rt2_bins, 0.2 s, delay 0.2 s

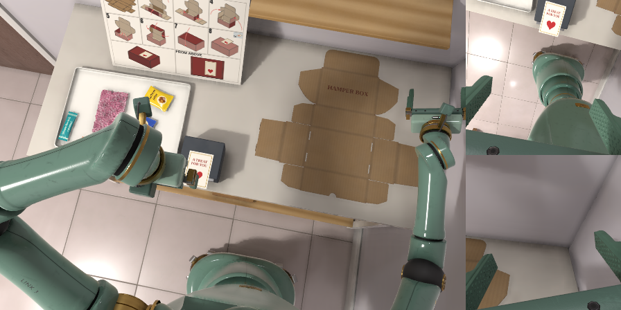R 736 -400 984, 93 -14 -33, 2 -90 43, 110. L 353 211 1266, 0 0 -100, 0 -100 0, 110. Base. Camera 273 61 1923, 21 5 -98, 18 -98 -1

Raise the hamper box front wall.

0 128 128 128 128 128 128 0 128 128 128 128 128 128 0 128 128 128
